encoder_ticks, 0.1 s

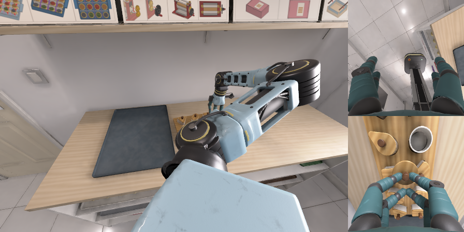R joints 63 141 -97 91 -68 66 5, 34 -681 111, 1 0 -100, -48 88 -1, 10, tips 18 -13 131, 19 12 131, -19 6 129, -19 -6 129. L joints 120 31 -106 70 -66 98 -53, 545 190 312, 0 0 -100, 0 -100 0, 112, tips 19 66 131, 19 -66 131, -19 -66 131, -19 66 131. Torso joints 731. Base. Head -70 42. Camera 80 -81 578, 25 -70 -67, -94 -34 0
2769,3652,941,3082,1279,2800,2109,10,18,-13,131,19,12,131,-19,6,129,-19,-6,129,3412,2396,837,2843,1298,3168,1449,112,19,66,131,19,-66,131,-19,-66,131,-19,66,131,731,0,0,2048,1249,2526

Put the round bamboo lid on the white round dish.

2774,3695,897,3055,1297,2790,2166,0,18,-3,127,19,-6,122,-19,-4,125,-19,4,124,3412,2395,837,2841,1298,3168,1449,112,19,66,131,19,-66,131,-19,-66,131,-19,66,131,731,0,0,2048,1250,2526
